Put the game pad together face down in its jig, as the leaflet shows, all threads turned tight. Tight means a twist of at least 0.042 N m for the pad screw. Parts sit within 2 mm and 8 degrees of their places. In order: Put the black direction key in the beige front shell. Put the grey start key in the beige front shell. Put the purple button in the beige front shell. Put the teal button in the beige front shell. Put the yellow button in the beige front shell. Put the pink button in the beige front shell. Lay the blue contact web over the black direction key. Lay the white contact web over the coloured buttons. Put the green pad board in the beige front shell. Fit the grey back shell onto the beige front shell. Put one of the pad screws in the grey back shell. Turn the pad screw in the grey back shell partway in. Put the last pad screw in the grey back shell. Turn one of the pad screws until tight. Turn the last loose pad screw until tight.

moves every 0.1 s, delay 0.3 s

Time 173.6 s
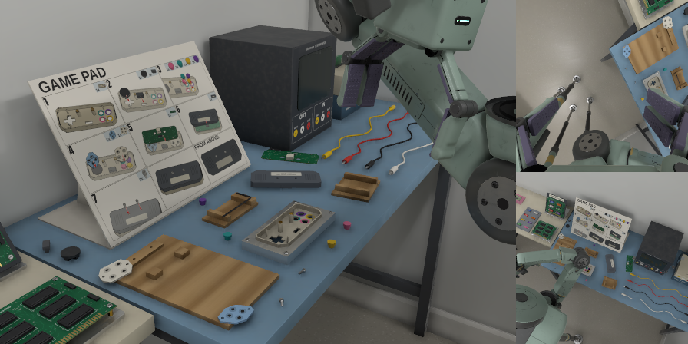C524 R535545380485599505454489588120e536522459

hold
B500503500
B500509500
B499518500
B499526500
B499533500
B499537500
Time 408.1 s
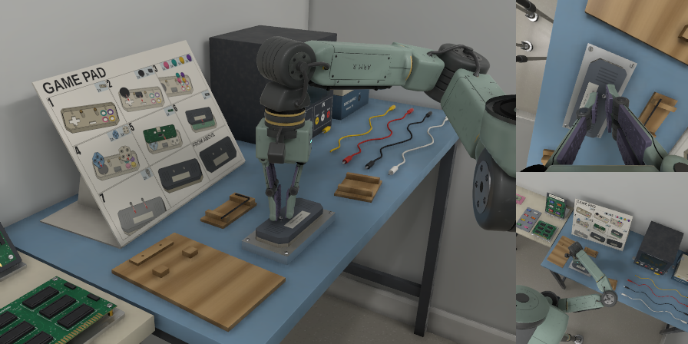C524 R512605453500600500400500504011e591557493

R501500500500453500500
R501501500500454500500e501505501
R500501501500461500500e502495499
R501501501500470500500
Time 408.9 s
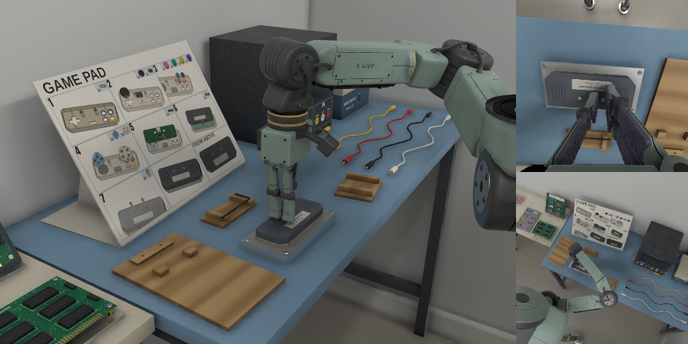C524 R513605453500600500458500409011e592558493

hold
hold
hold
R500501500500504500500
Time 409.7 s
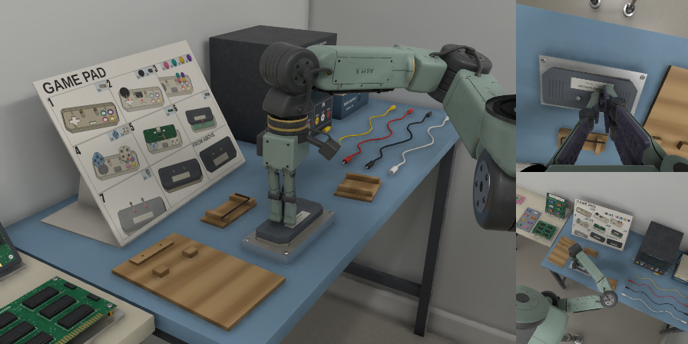C524 R512607453500600500456500410005e592558493

R497501499500563500500
R497501500500562500500
R497501501500562500500e500482494
R497501502500562500500e499493498
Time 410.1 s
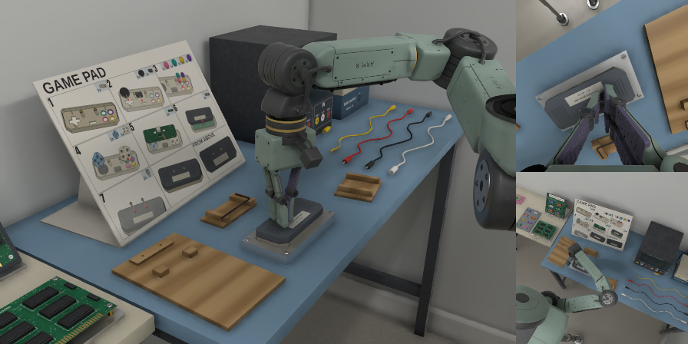C524 R511607452500600500405500469005e593548491

R498501502500561500500e498500500
R498501503500563500500e499502501
R498501504500563500500e501497499
R499501504500561500500e501500500
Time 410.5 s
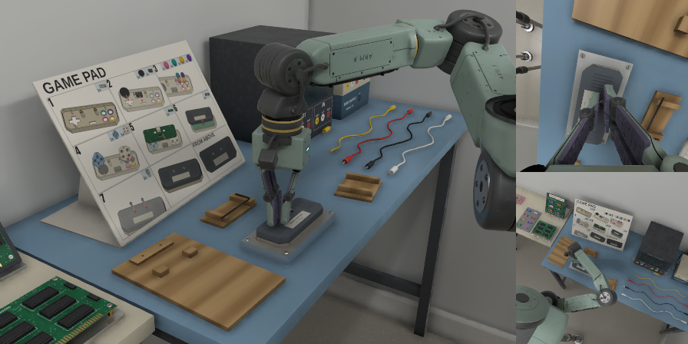C524 R510607452500600500415500552005e592544490

R500501504500562500500e502500500
R501501504500560500500e503505502
R502501504500561500500e503496498
R502501504500563500500e503501500
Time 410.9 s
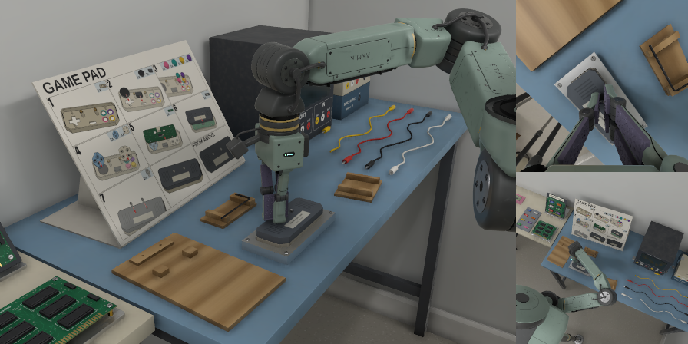C524 R509607453500600500497500600005e592544490

R503501503500562499500e503498499
R503501503500562499500e503500500
R504501502500561500500e503499499
R504501501500561500500e503502500
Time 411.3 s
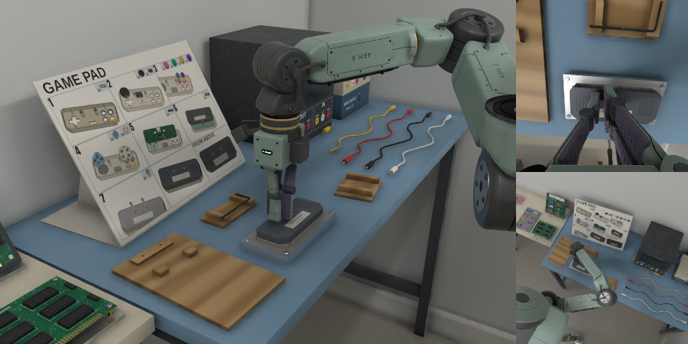C524 R510607454499600500567500575005e593544490

R504501500500562500500e502500499
R504501500500560499500e503491496
R503501499500560499500e504481493
R503501499500556500500
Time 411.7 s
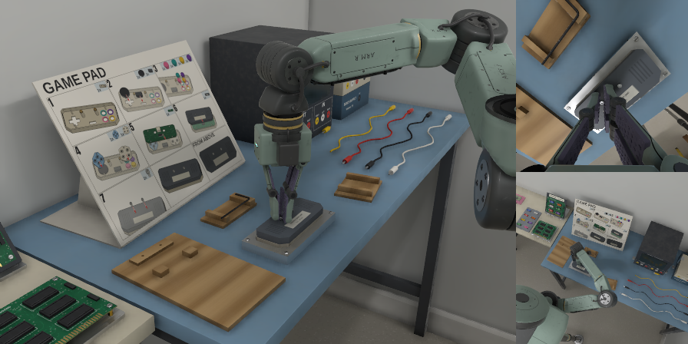C524 R511607455499600500600501496005e595544489

R502501499500537500500
R501501500500514499500
hold
hold
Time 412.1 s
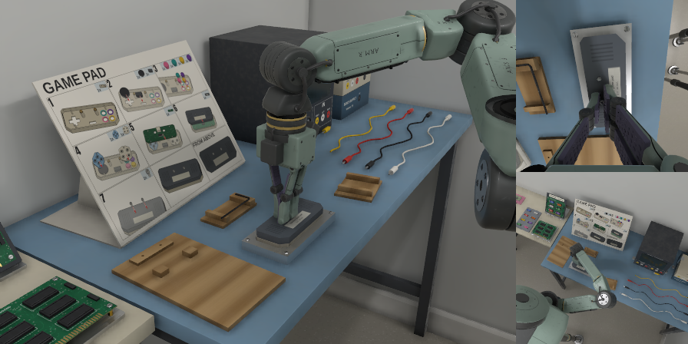C524 R512607454499600500567501425005e597536486

R500501500500500500510
R500500501500496500505
R499500501500475500500
R497500502500453500500
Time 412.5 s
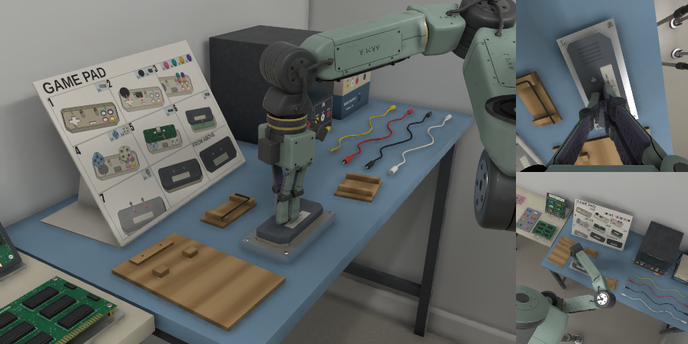C524 R512607454500600500562500422005e597536486

R496500501500441500500
R496500501500440500500e493526510
R496500500500438500500e492527510
R496500500500438500500e492524508
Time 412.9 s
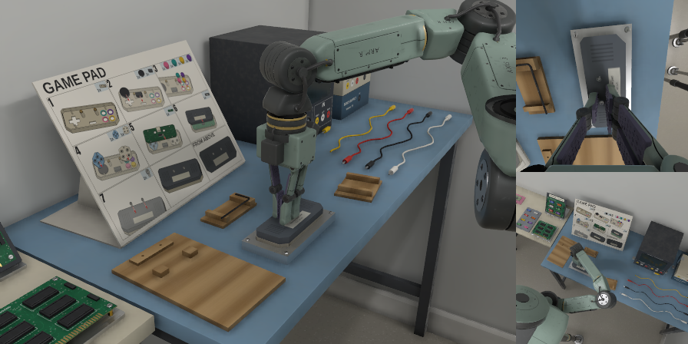C524 R512607455500600500593500464011e596542489

R497500499501438500500e491521506
R497500498501438500500
R497500497500439500500
R498500497500439500500
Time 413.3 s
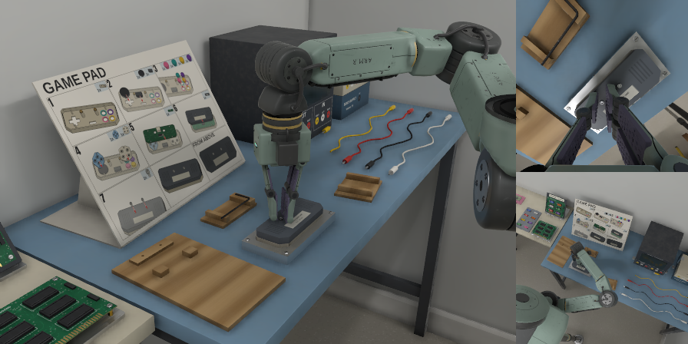C524 R510607455500600500592500539011e592552492

R499501496500439500500
R500500496500439500500e498504501
R500500497500438500500e498501500
R501500497500440500500e498502500
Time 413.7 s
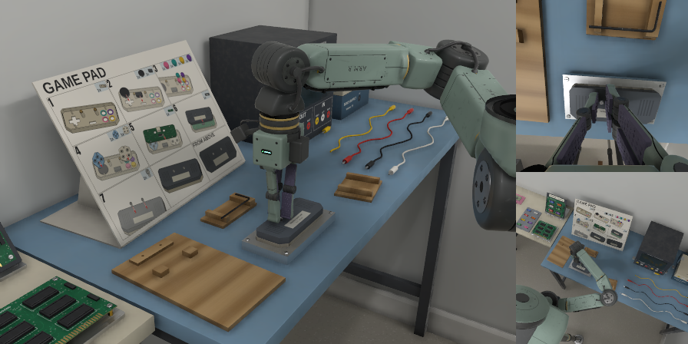C524 R509607454500600500529500596011e589560494

R502500497500438500500e499498499
R502500497500438500500
R503500498500440500500e504497500
R503501499500440500500e504499500
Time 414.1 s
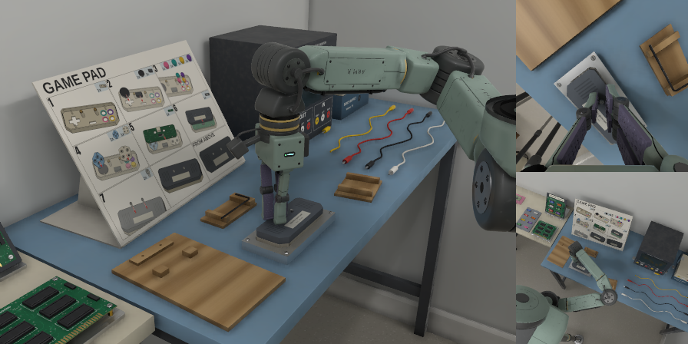C524 R509607453500600500445500583011e589559494

R504500500500440500500e503502500
R504500500500438500500e503499499
R503500501500439500500e503502500
R503500501500438500500e502499499
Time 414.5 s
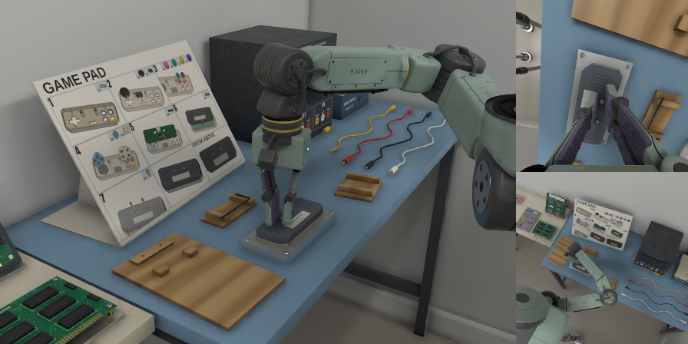C524 R511607452500600500401500512011e590560494

R503501502500438500500e503499499
R502501503500442500489
R501501502500462500500
hold
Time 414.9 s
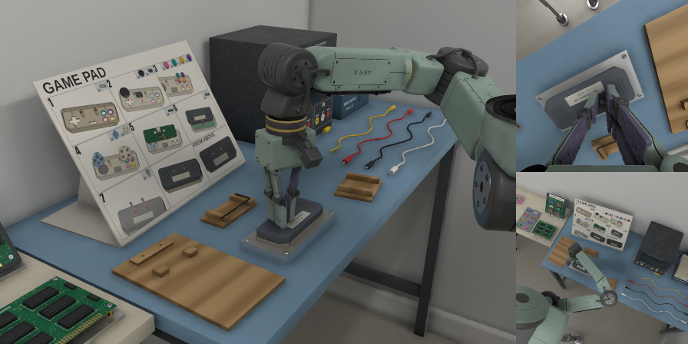C524 R512607452500600500427500432011e592560494

hold
hold
hold
R500500500500504500500
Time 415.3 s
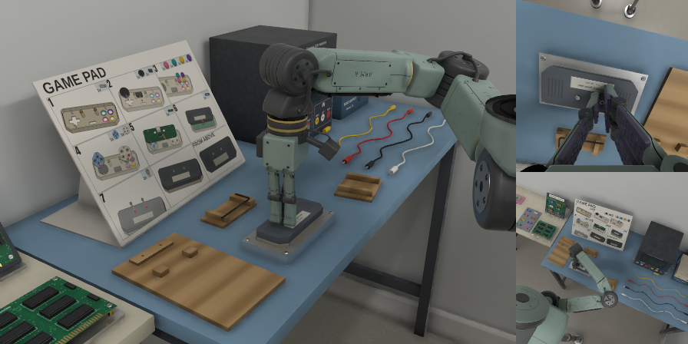C524 R512608453500600500463500407006e592562494

R500500499500524500500
R499500498500546500500
R498500498500559500500
R497500498500561500500
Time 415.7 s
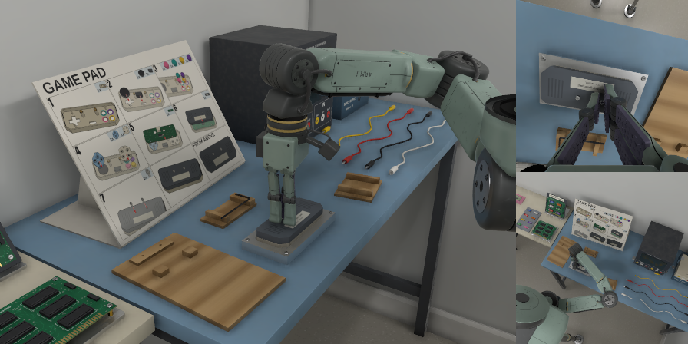C524 R512608453500600500458500409005e592561494

R497500499500561500500
R497500500500561500500
R497500501500561500500
R497500501500561500500
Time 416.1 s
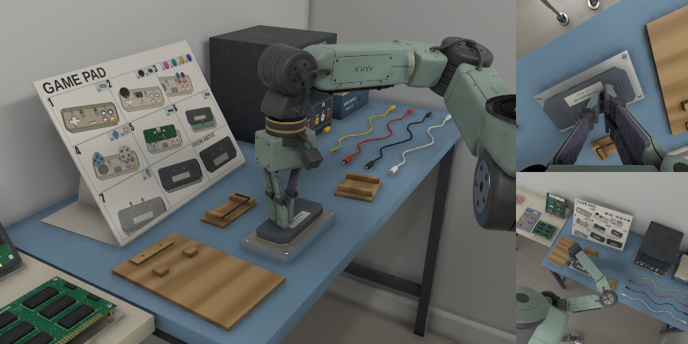C524 R511608452500600500405500469005e592552492

R497500502500562500500e499488496
R497500503500561500500e499492497
R498500503500562500500e499500500
R499500504500562500500e500498499
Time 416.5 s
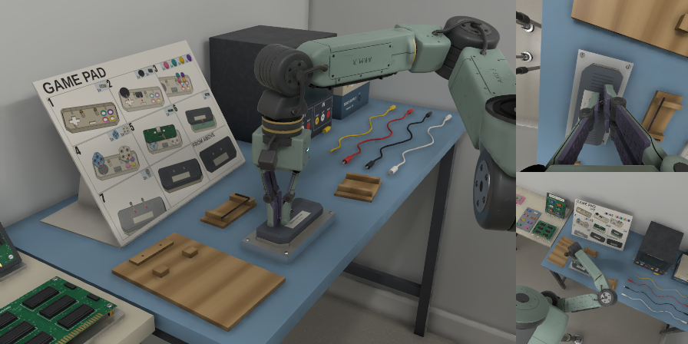C524 R510608452500600500415500552005e592544490

R500500504500562500500e500504501
R500500504500562500500e502500500
R501500504500562500500e502499499
R502500504500561500500e503499499
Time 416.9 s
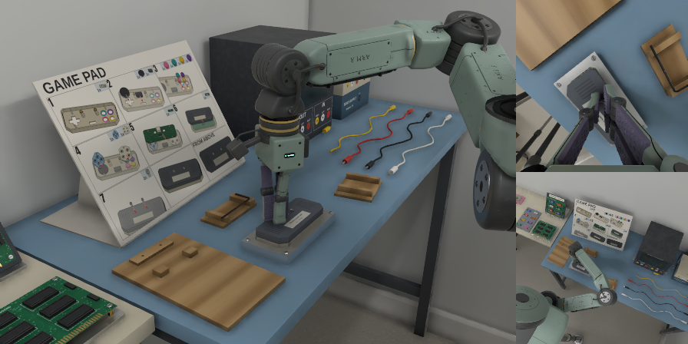C524 R509608453500600500486500599005e592544490

R503500503500562500500e503500499
R503500503500562500500e503502500
R503500502500561500500e503496498
R504500501500562499500e503500500
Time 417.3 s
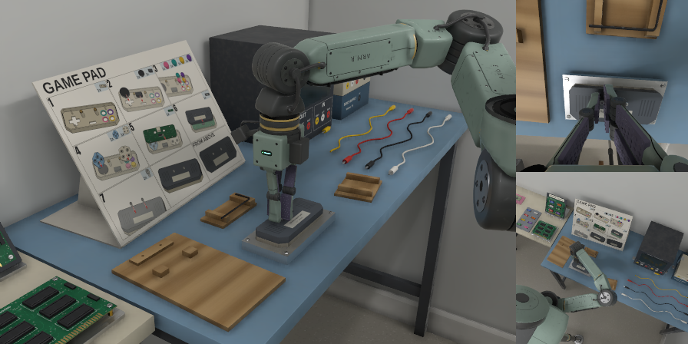C524 R510607454500600500567501574005e593544490

R504500501500562499500e503494497
R504500500500561500500e502496497
R504500499501562500500e503495498
R503500499500558500500e502489495
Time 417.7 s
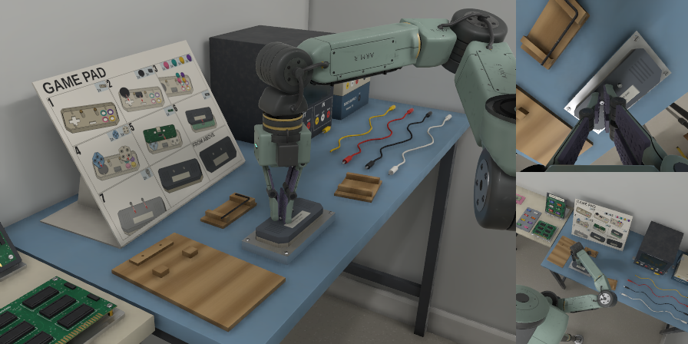C524 R511607455500600500599500485005e595543489

R502500499500538499500
hold
hold
R500500501500500500500
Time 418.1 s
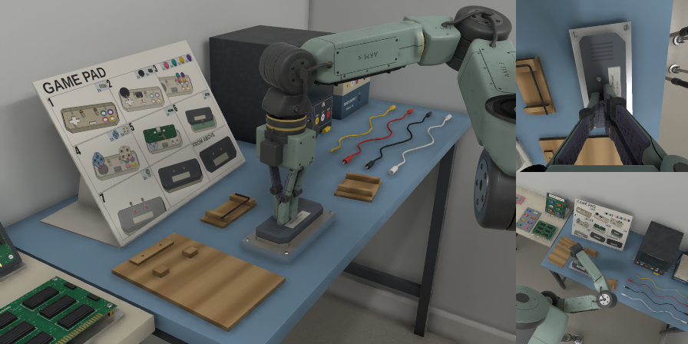C524 R512608454500600500565500424005e596539488

R500500501500500500510
R500499501500500500505
R500499501500496500500
R499499501500476500500e499512505
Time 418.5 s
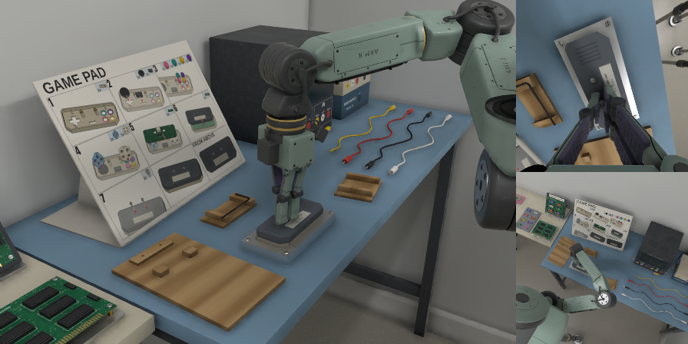C524 R512608454500600500560500420005e596539488

R498499502500455500500
R497500502500443500500
R497500501500442500500
R496500500500441500500e492524508
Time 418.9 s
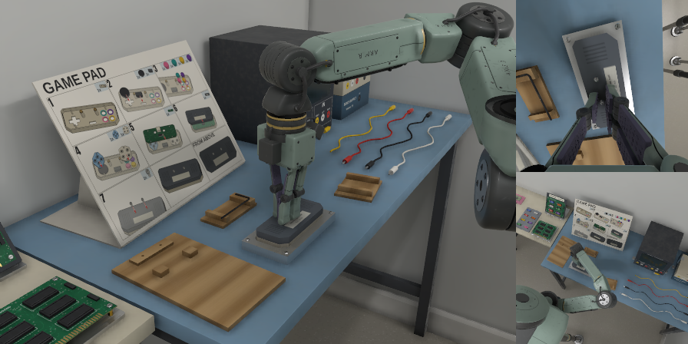C524 R512607455500600500582500443011e596543489

R496500499500441500500
R497501499500442500500
R497500498500441500500
R497500498500441501500
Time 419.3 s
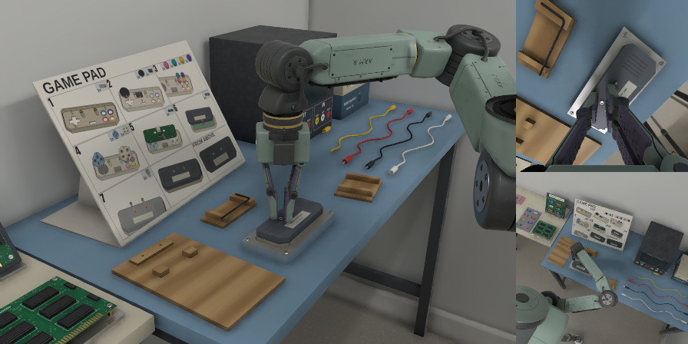C524 R510607455500600500598500522011e593552492

R498500497500441500500
R499500497500441500500e496505501
R499500497501441500500e496500500
R500500497500441500500e497501500
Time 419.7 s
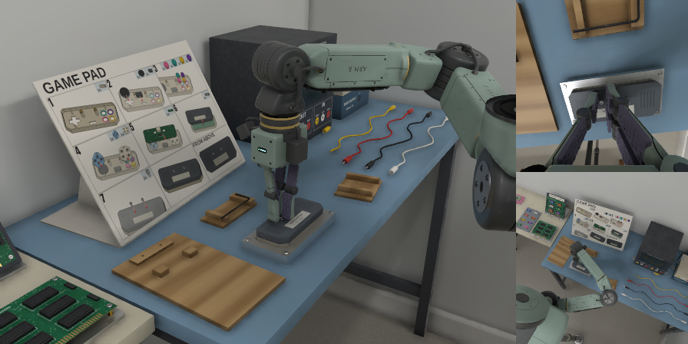C524 R509607454500600500549500587011e590559494

R501500496500442500500e499496499
R501500497500442500500e500500500
R502500497500441500500e500505501
R502500498500440500500e502500500
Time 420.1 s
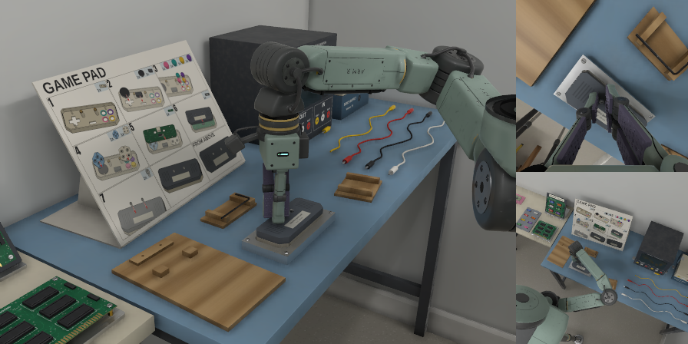C524 R509607453500600500468500595011e589559494

R503500498500441500500
R504501499500443500500e502499499
R503503499499445500489e504497499
R502502500500464500500
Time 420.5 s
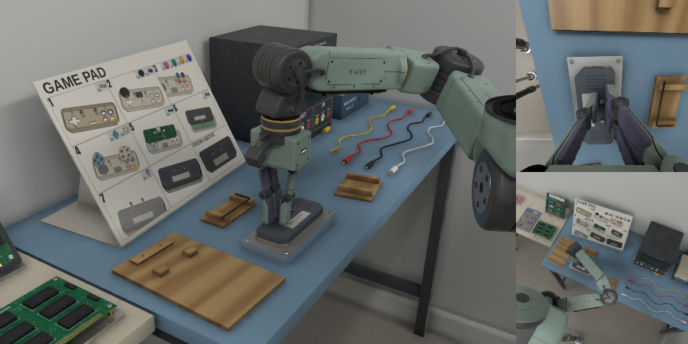C524 R510607452500600501408500539011e589560494

R501501500500485500500
hold
hold
hold
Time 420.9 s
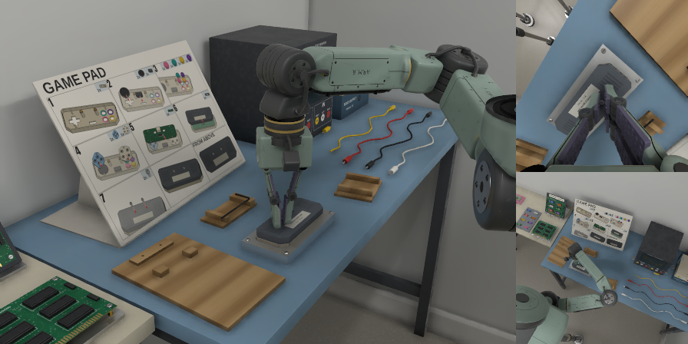C524 R511607452500600500401500488005e590559494

R500500500500505500500
R499500500500524500500
R497500501500545500500
R497500501500557500500
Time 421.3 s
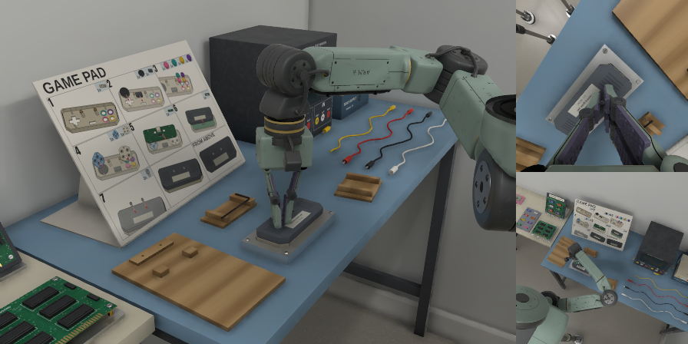C524 R511607452500600500401500490005e590559494

R497500502500560500500
R498500502500559500500
R498500503500560500500
R498500503500560500500
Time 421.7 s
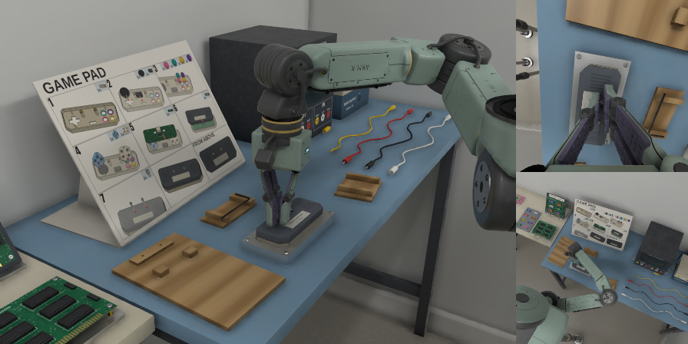C524 R510607452500600500418500558005e591552492

R499500504500558500500e502483494
R500500504500560500500e502495498
R501500504500559500500e502496498
R501500504500558500500e503503501
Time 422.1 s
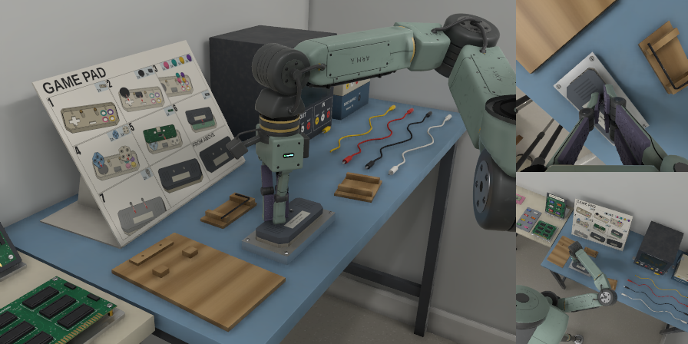C524 R509608453500600500489500599005e592544490

R502500503500559500500e502499499
R503500503500559499500e502504501
R503500502500557499500e503498499
R503500502501548500500e503496498
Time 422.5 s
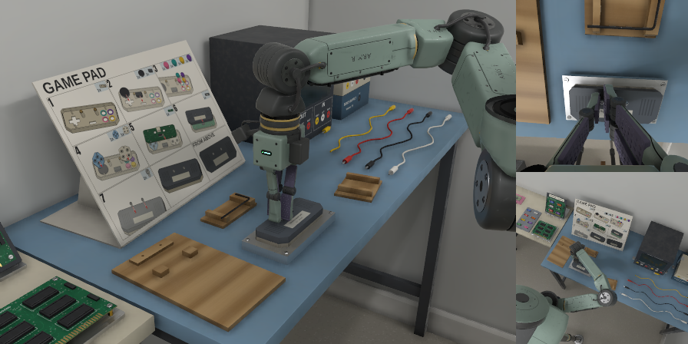C524 R510608454499600500568501574005e593544490

R502500501501537500500e501505502
R502500501500532500500
R502501501500530499500
R502500501500530499500e502489496
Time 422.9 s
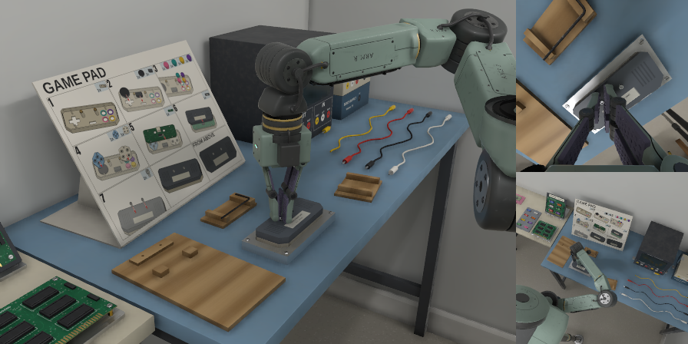C524 R511607455499600500599501514005e594544490

R502500500500530500500e502494497
R502500500500530500500e502506502
R502500500501529500500e501505502
R502500500500519499500
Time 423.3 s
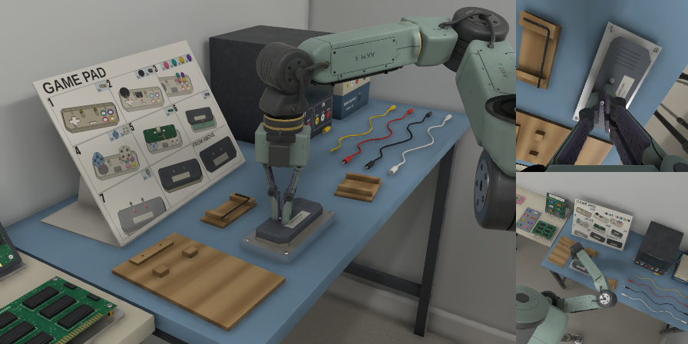C524 R511608455500600500596500471005e595542489

hold
hold
hold
R501501501501500500510
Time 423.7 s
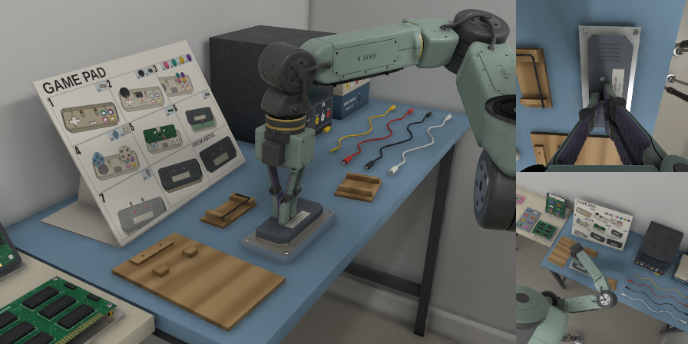C524 R512607455500600500584500446005e595543489

R501501501501500500505
hold
R500501500
hold
hold
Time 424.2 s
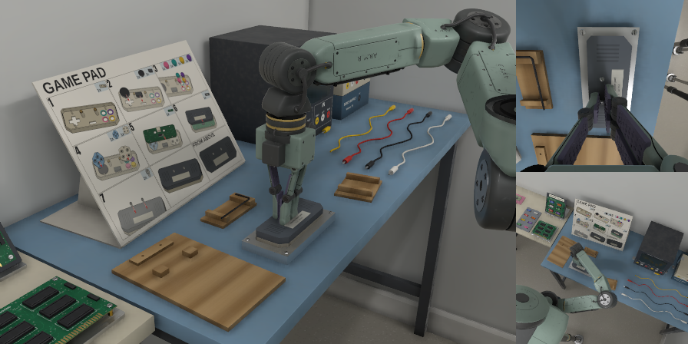C524 R512607455500600500584500445011e596543489

R500493500
R501485501500499500540
R505480510500499500540
R511481522500499500540
R517484535502496500540
